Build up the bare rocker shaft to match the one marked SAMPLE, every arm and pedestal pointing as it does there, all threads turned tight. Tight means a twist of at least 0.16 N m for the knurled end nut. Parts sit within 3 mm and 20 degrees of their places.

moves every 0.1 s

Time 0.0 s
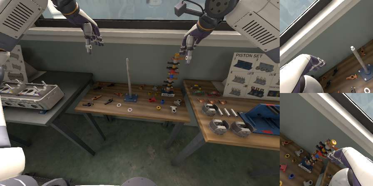C543 R555545355500600500511500599096t515488623i521606624m504606625r487607622l472604602e612534286 L451536360500600500489500401096t515512623i521394624m504394625r487393622l472396602e391533296 E507543

hold
B500502505
B500508518
B500516535
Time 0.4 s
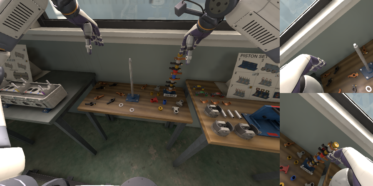C543 R555545355499600500511500599096t515488623i521606624m504606625r487607622l472604602e613534284 L451535360500600500489500401096t515512623i521394624m504394625r487393622l472396602e392533298 E507543

B500523550
B501528561
B503531566
B505530566
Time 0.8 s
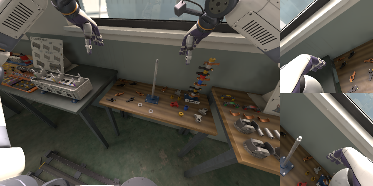C543 R555545355500600500511500599096t515488623i521606624m504606625r487607622l472604602e616534282 L451536360500600500489500401096t515512623i521394624m504394625r487393622l472396602e396533298 E507543

B505527559
B505521548
B504514533
B502506515
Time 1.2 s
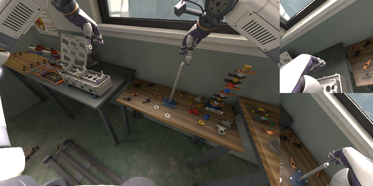C543 R555545355501600500511500599096t515488623i521606624m504606625r487607622l472604602e614534285 L451536360501600500489500401096t515512623i521394624m504394625r487393622l472396602e393533297 E507543

hold
hold
hold
hold
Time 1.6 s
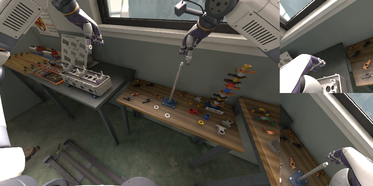C543 R555545355500600500511500599096t515488623i521606624m504606625r487607622l472604602e612534286 L451535360500600500489500401096t515512623i521394624m504394625r487393622l472396602e391533297 E507543

hold
hold
hold
hold
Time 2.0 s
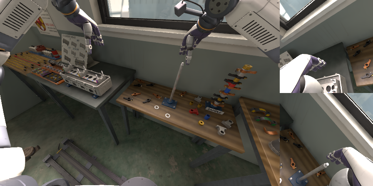C543 R555545355500600500511500599096t515488623i521606624m504606625r487607622l472604602e612534286 L451536360500600500489500401096t515512623i521394624m504394625r487393622l472396602e391533296 E507543

hold
hold
E495501
E479506
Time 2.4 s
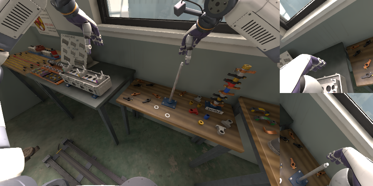C543 R553545355500600500510500599096t515488623i521606624m504606625r487607622l472604602e612534287 L450536360500600500490500401096t515512623i521394624m504394625r487393622l472396602e391533295 E506543

E462511
E455513
E467510
hold
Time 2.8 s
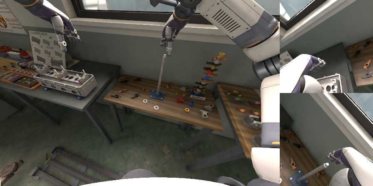C546 R532544362500600500494500600096t515488623i521606624m504606625r487607622l472604602e600533304 L429534350500600500506500400096t515512623i521394624m504394625r487393622l472396602e381532277 E497546

hold
hold
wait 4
Li499500500m500508500r500503501
Li497500500m500530494r500525500l501510505
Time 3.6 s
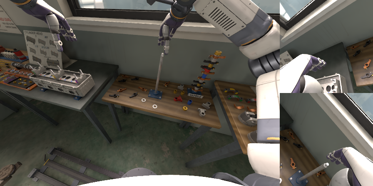C546 R530544363500600500493500600096t515488623i521606624m504606625r487607622l472604602e599532305 L427534349500600500507500400096t515512623i521394624m504396625r488394622l472396602e380532275 E496546

Li495500500m501552474r501555484l504540505
Lm502549454r502557458l507562483
Li497500500m502528459r502535448l506550456
Lm501508477r501511464l503521457
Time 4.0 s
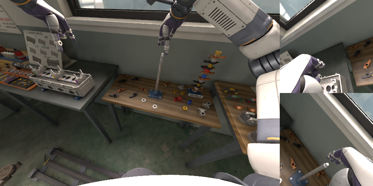C546 R530544363500600500493500600096t515488623i521606624m504606625r487607622l472604602e599532305 L427534349500600500507500400072t515512623i516396624m506455582r489459581l479460585e380532275 E496546

Ll500501478
Lr500500496l500499495
Ll501500498
Ri499500500m500491500r500498500 Ll501500498
Ri497500500m500470494r500475500l501490505
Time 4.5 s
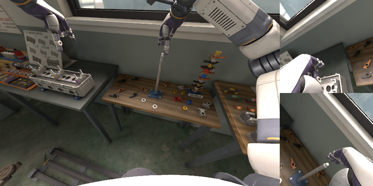C546 R530544363500600500493500600096t515488623i521606624m504604625r487606622l472604602e599532305 L427534349500600500507500400072t515512623i515395624m506456575r490460566l479461562e380532275 E496546

Ri495500500m501448474r501445484l504460505 Ll500500498
Rm502451454r502442458l507438483
Ri497500500m502473459r502465448l506450456
Rm501492477r501490464l503479457
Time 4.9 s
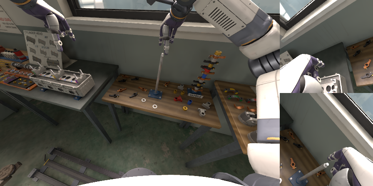C546 R530544362500600500493500600072t515488623i516604624m506545582r489541581l479540585e599532305 L427534349500600500507500400072t515512623i515395624m506456575r490460566l479461560e380532275 E496546

Rl500499478
Rl500501495
R499503500t500506501i500489501l500501496 L501503501t500494501i500511501
R497513500500502503500t500512501i500484500 L505512505500499498500t500488501i500516501
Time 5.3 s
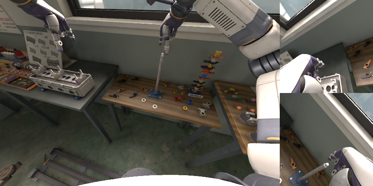C546 R530544363500600500493500600068t515489623i515601625m506544575r490540567l478539562e599533305 L427535349500600500507500400068t515511623i515399625m506456575r490460566l479461560e380532276 E496546

R495527501500503505500t500514501i500486496 L509524510500498497500t500485501i500514501
R492543502500505508500t500511497i500486485 L514538516500497495500t500487500i500513500
R489553502500507510500t500511490i501488484 L518547520501497494500t500488500i500513500
R487559501500507510500t500512483i500496492e510532499 L520552522501496493500t500487500i500512500
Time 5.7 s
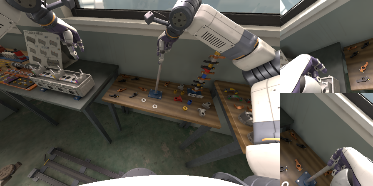C546 R526560363489599500500500600039t515507621i516579611m506544575r490540567l478539560e602543306 L433549355507600501511500401040t515493624i515419625m506456575r490460566l479461560e380539278 E496546

R487560500500507510500t501510486i501498496e509533498 L521554522501496493500t500488500i500505500
R487561500500507511500t499503500i500497497m500500499r500500499e508534498 L520556522501496493500t500497500i500504500m500500499
R487561499501507511500t500508503i502489495m500500497r500500497l501500498e506535497 L519556523502496492500t501485498i502518497m500500497r500500498l500499498e502514505
R487562499501507510500t499501499i500498500m500500499r501500500l501500500e504536496 L519557524502495492500t500498500i500504500m500501500r501500500l500500499e506524509
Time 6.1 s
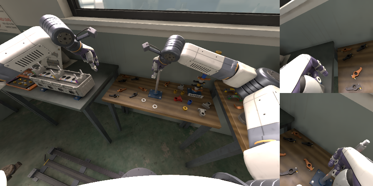C546 R520586363475597502511500599027t516517613i517573606m506544573r490540565l478539559e605557305 L442572365517599503517500401023t515481624i516430625m506456573r490460566l478461560e382548282 E496546

R487560498502506510500t500507494i500496499m500500499r500500499l500500499e502536495 L518555523502495492500t501485497i501512497m500500499r500500498l500500498
R487559498502506510500t500498495i499506502m500500502r500500501l500500501e499535495 L517557523502495492500t500505501i499491501m500500502r500500501l501500501
R487559499502506509500 L515556523502495492500t499506501
R487556499502506509500m500500501 L514557523502495492500t499508501m500500501
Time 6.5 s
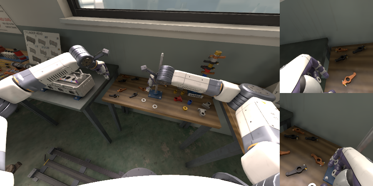C546 R514610363462592508519500598026t516519607i516575607m506544574r490540566l479539559e605572303 L450596375528596506523499403021t515478624i516429625m506457574r490460566l479461559e386560286 E496546

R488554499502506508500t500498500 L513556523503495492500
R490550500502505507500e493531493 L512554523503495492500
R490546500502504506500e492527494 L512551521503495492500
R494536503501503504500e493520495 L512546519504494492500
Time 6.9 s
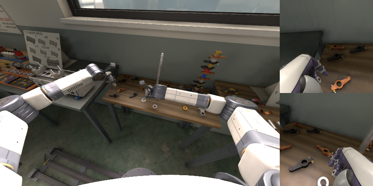C546 R509631363453587513527500596028t516517607i516577608m506544574r490540566l479539560e602585300 L456618384538592511530499405025t515481624i515426625m506457574r490460566l479461560e392573290 E496546

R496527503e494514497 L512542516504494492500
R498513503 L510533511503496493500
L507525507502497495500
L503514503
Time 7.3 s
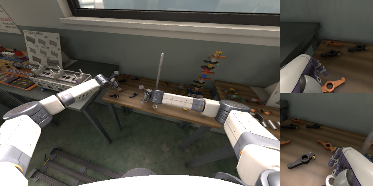C546 R508639364452587513528500596028t516517607i516577608m506544574r490540566l479539560e600589299 L460632389546587517535499406025t515481624i515426625m506457574r490460566l479461560e398583291 E496546

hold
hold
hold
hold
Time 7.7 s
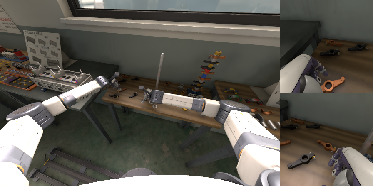C546 R508639364452587514528500596028t516517607i516577608m506544574r490540566l479539560e600589300 L461634390547587518536500407025t515481624i515426625m506457574r490460566l479461560e399584291 E496546

R502500499 L500499500
R508499494501504500500 L500495500
R517498487501510500500 L499492500
R528497479500517500500 L499497500
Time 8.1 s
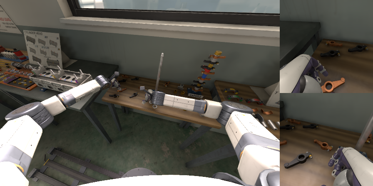C546 R511638361453587517534500594028t516517607i516577608m506544574r490540566l479539560e603590297 L460633390546587518536500407025t515481624i515426625m506457574r490460566l479461560e398583291 E496546

R534496473500521500500 L500505500e500499500
R534496473500520500500 L501507500
R530498477500518500500e513502488
R521504485500513500500
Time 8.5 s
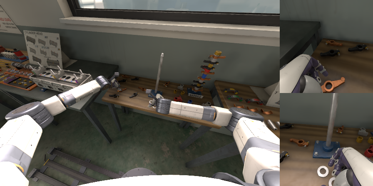C546 R525637351459586530559500581028t516517607i516577608m506544574r490540566l479539560e609592291 L460634390546587518536500407025t515481624i515426625m506457574r490460566l479461560e398583291 E496546

R512509491499508500500
R505507496
hold
hold
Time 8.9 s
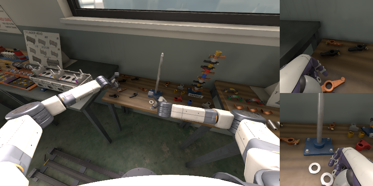C546 R528639349461586532564500577028t516517607i516577608m506544574r490540566l479539560e610593290 L460634390546587518536500407025t515481624i515426625m506457574r490460566l479461560e398583291 E496546

hold
R501508502
R502515504
R502519503
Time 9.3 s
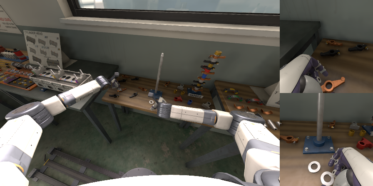C546 R529642350461587532564500577028t516517607i516577608m506544574r490540566l479539560e610594289 L460634390546587518536500407025t515481624i515426625m506457574r490460566l479461560e398583291 E496546

R501517501
R500511500
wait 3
R500500500
R500501500
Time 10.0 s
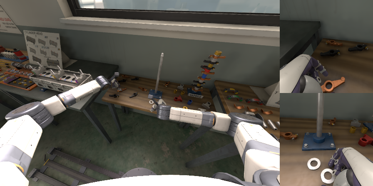C546 R529647350461587532564500577028t516517607i516577608m506544574r490540566l479539560e609596288 L460634390546587518536500407025t515481624i515426625m506457574r490460566l479461560e398583291 E496546

hold
R500501500
R500501500
R500502500
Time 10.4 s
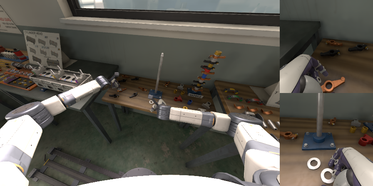C546 R529647350461587532564500577028t516517607i516577608m506544574r490540566l479539560e609596288 L460634390546587518536500407025t515481624i515426625m506457574r490460566l479461560e398583291 E496546

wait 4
R500501500
hold
R500502500
hold
hold
R500501500
hold
hold
R500500500t501505500i501495500
R501500500
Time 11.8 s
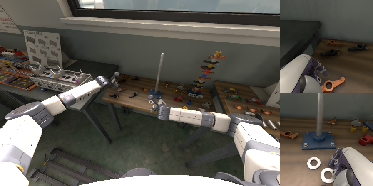C546 R529648350461587532564500577027t516518607i516576608m506544574r490540566l479539560e609596288 L460634390546587518536500407025t515481624i515426625m506457574r490460566l479461560e398583291 E496546

Ri500495500
Rt500502500i500495500
Ri500495500
Ri501495500
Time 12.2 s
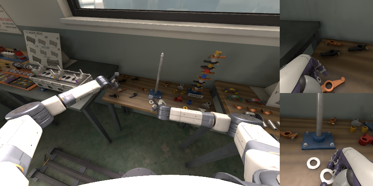C546 R529648350461587532564500577019t517522607i517569608m506544574r490540566l479539560e609596288 L460634390546587518536500407025t515481624i515426625m506457574r490460566l479461560e398583291 E496546

Rt499499499i500499499
Rt500502499i501497499m500500497r500500498l500500498
Rt500503499i500497498r500500497
Rt501505499i501495499m500500497r500500497l501500497
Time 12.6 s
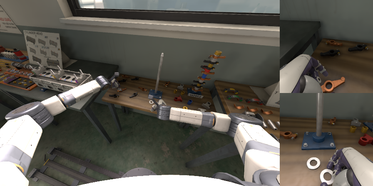C546 R529648350461587532564500577019t517522607i517568608m506544572r490540564l478539558e609596288 L460634390546587518536500407025t515481624i515426625m506457574r490460566l479461560e398583291 E496546

Rm500500497r500500497
R500499500m500500497r500500497l501501498
R500492500t499504498m500500497r500500497l501501498
R500483500m500500497r500500497l500500498
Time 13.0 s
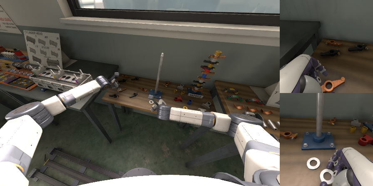C546 R529646350461587532564500577018t518523607i517569608m506544568r490540561l479540555e610596288 L460634390546587518536500407025t515481624i515426625m506457574r490460566l479461560e398583291 E496546

R502471500i500494497m500500497l500500498
R504461500m500500497r500501497l500500498e507484505
R506451501e508478507
R506443504i501493497m500501498l500501498e507475508
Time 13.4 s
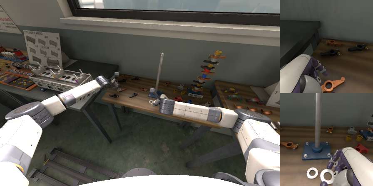C546 R531631350461586532564500577018t517523607i517569608m506544565r490541557l479540553e612590290 L460634390546587518536500407025t515481624i515426625m506457574r490460566l479461560e398583291 E496546

R507440508r500501499e506473509
R508439511t499505498i501492497e504472510
R508440513t499503499i501494498r499502499l500501499e503473510
R508439514e501473510
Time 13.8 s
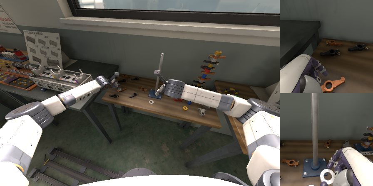C546 R534606354461587532564500577019t517523607i517569608m506545563r490542556l478542551e614579293 L460634390546587518536500407025t515481624i515426625m506457574r490460566l479461560e398583291 E496546

R508440514e497472511
R507441514e496473511
R506441517e493474512
R505444518e492473512
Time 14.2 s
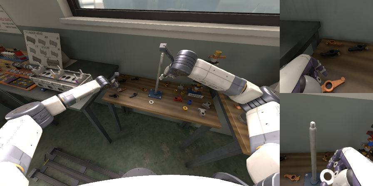C546 R537583360461587532564500577019t517523607i517568608m506545563r490543556l478542551e613567298 L460634390546587518536500407025t515481624i515426625m506457574r490460566l479461560e398583291 E496546

R503447521
R502449525
R497458530501500500500
R493470532
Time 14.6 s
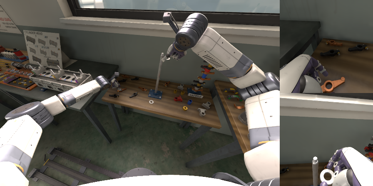C546 R538560371461587532564500577019t517523607i517568608m506545563r490543556l478542551e607557304 L460634390546587518536500407025t515481624i515426625m506457574r490460566l479461560e398583291 E496546

R491484531t500504498i501493498
R491496526t500505498i501492497
R494502515t500506497i502491496
R498501505t500505498i502492497m500500499
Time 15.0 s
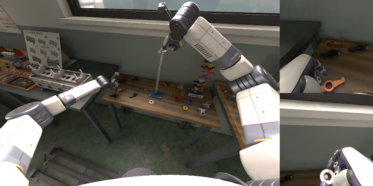C546 R534556381461587532564500577019t517523607i517568608m506545563r490543556l478542551e600555308 L460634390546587518536500407025t515481624i515426625m506457574r490460566l479461560e398583291 E496546

Rt499504498i501493497
Ri500494497
R500501500
R501506502
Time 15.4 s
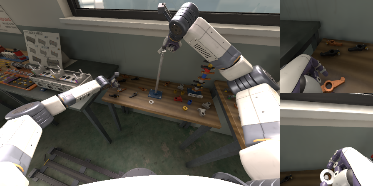C546 R534556381461586532564500577019t517523607i517568608m506545562r490543556l478542551e599555309 L460634390546587518536500407025t515481624i515426625m506457574r490460566l479461560e398583291 E496546

R501511504
R501515503e503505498
R501516501e505505497
R500513500
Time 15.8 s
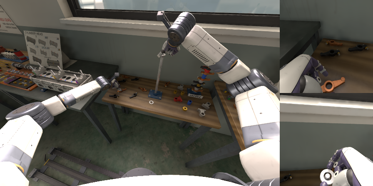C546 R534563382461586532564500577019t517523607i517568608m506545562r490543556l478542551e601558308 L460635390546587518536500407025t515481624i515426625m506457574r490460566l479461560e399583291 E496546

R500510500
R500507500
R500507500
R500504499
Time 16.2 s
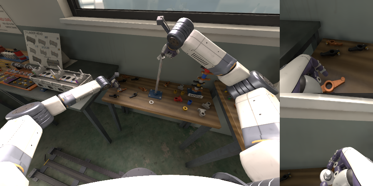C546 R534566382461586532564500577019t517523607i517568608m506545562r490543556l478542551e601559307 L460635390546587518536500407025t515481624i515426625m506457574r490460566l479461560e399583291 E496546

Ri501494498
Rt500503498
hold
R500502500 L500501500
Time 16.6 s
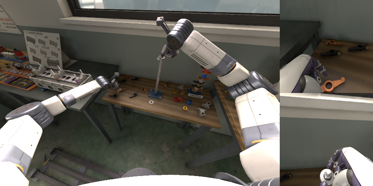C546 R534566382461586532564500577018t517523607i517569608m506545562r490543556l478542551e601560307 L460635390546587518536500407025t515481624i515426625m506457574r490460566l479461560e398583291 E496546

R500511500 L500508503500499500500
R500524500 L499515506500498500500
R500542500 L500519505
R500554500e509524491 L500519503t500495500i500504500
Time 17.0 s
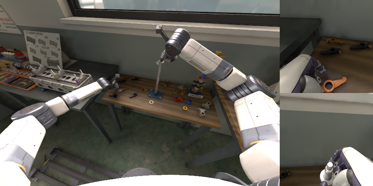C546 R534576382462587532564500577018t517524607i517568608m506545562r490543556l478542551e603565306 L460640392546587519538500407025t515481624i515426625m506457574r490460566l479461560e401585291 E496546

R501561500e506527491 L500513501
R501563500e504527491 L500505500t500495500i500504500
R500564500e502527491 L500501500t500496500i500504500
R500564500e501528490 L500501500t500497500i500504500
